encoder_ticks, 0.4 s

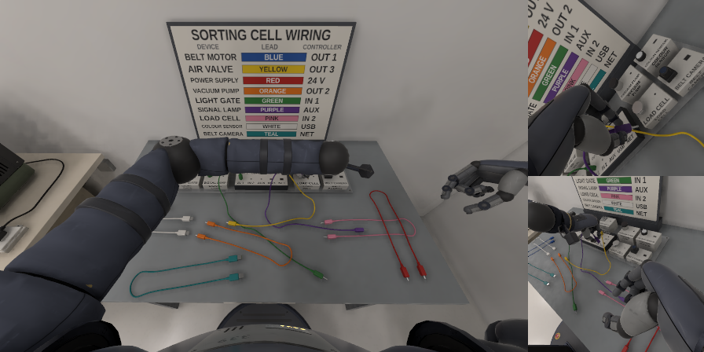R joints 43 107 -55 100 152 -72 -18, 340 -413 1077, -40 64 -65, 91 36 -22, 16, tips 15 25 124, 15 68 125, 7 43 74, -10 40 66, -22 39 59. L joints 79 -6 -91 85 36 -92 75, 527 -135 955, 12 20 -97, -98 20 -8, 2, tips 15 -34 125, 16 -56 126, 7 -45 63, -10 -43 56, -22 -41 51. Torso joints 712. Base. Head 0 50. Camera 127 -1 1418, 64 0 -77, 0 -100 0
2537,3266,1426,3191,3772,1232,1847,16,15,25,124,15,68,125,7,43,74,-10,40,66,-22,39,59,2944,1984,1012,3017,2455,998,2906,2,15,-34,125,16,-56,126,7,-45,63,-10,-43,56,-22,-41,51,712,0,0,2048,2048,2622

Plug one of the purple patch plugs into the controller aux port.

2537,3266,1429,3190,3771,1229,1850,16,15,25,124,15,68,125,7,44,74,-10,40,66,-21,39,59,2965,2018,958,2998,2407,918,2700,0,16,-43,122,17,-47,123,7,-44,63,-10,-43,57,-21,-41,51,710,0,0,2048,2048,2622
